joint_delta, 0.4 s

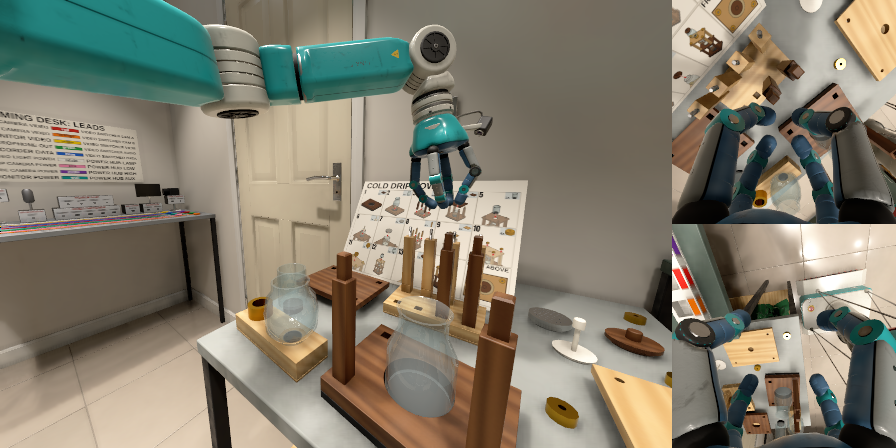R joints 98 94 -57 126 -56 103 116, 312 -320 329, 1 1 -100, -57 82 0, 78, tips 0 -46 123, 45 0 123, 0 46 123, -46 0 123. L joints 97 43 -71 74 -76 86 -39, 553 118 232, 3 -21 -98, -2 -98 21, 24, tips 0 19 123, 19 0 123, 0 -19 123, -19 0 123. Torso joints 351. Base. Head 35 10. Camera 154 54 258, 81 57 -18, 57 -82 0

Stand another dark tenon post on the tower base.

R500500500500500500500501t500499500i500500500m500500500r500500500 L486486493477485482482501t500500500i500500500m500499500r499500500 B500500500
